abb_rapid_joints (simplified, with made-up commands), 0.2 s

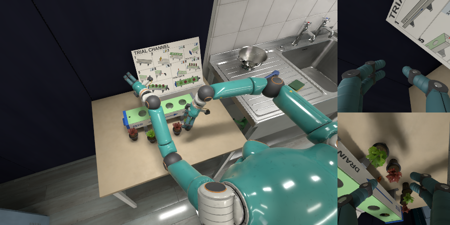R joints 99 20 -74 82 -94 71 106, 453 152 155, 13 30 -95, -92 39 0, 64, tips 0 -41 146, 12 40 147, -12 40 147. L joints 50 16 15 90 -11 -49 41, 721 376 299, 95 29 -9, 5 -44 -89, 33, tips 0 26 145, 12 -24 147, -12 -24 147. Torso joints 480. Base. Camera -6 385 933, 56 -17 -81, -32 -95 -2
T_ROB_R: MoveAbsJ [99.4,20.4,-74.1,82.4,-93.9,70.7,105.7], v10, fine, tool0;
T_ROB_R: g_MoveTo 63.5;
T_ROB_R: Set_thumb [0.0,-40.8,145.6];
T_ROB_R: Set_index [11.5,39.8,146.9];
T_ROB_R: Set_middle [-11.5,39.8,146.8];
T_ROB_L: MoveAbsJ [49.5,15.7,14.9,90.1,-11.4,-48.8,40.5], v10, fine, tool0;
T_ROB_L: g_MoveTo 33.1;
T_ROB_L: Set_thumb [0.0,25.8,145.2];
T_ROB_L: Set_index [11.5,-24.4,147.0];
T_ROB_L: Set_middle [-11.5,-24.5,146.6];
Set_torso [480.0];
Set_base [0.0,0.0,0.0];

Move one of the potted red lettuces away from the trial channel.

T_ROB_R: MoveAbsJ [99.4,20.5,-74.1,82.6,-93.9,70.7,105.7], v10, fine, tool0;
T_ROB_R: g_MoveTo 63.7;
T_ROB_R: Set_thumb [0.0,-40.6,145.6];
T_ROB_R: Set_index [11.5,39.5,146.9];
T_ROB_R: Set_middle [-11.5,40.4,146.7];
T_ROB_L: MoveAbsJ [49.5,15.7,14.9,90.2,-11.5,-48.9,40.5], v20, fine, tool0;
T_ROB_L: g_MoveTo 33.3;
T_ROB_L: Set_thumb [0.0,25.9,145.1];
T_ROB_L: Set_index [11.5,-24.5,147.0];
T_ROB_L: Set_middle [-11.5,-24.7,147.0];
